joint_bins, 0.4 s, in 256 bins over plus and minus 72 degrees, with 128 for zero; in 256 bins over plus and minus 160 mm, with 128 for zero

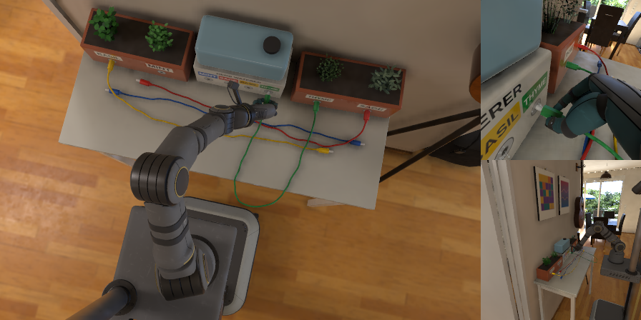R joints -23 41 -26 113 94 -24 8, 547 -106 48, 57 0 -82, 0 -100 0, 5, tips 14 27 104, 14 50 105, 6 38 52. Torso joints 580. Base. Camera 211 -80 1138, 14 1 -99, 21 -98 2

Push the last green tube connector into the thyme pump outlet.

128 128 128 127 129 128 127 0 128 128 128 128 128 128 128 128 128 128 128 128 128
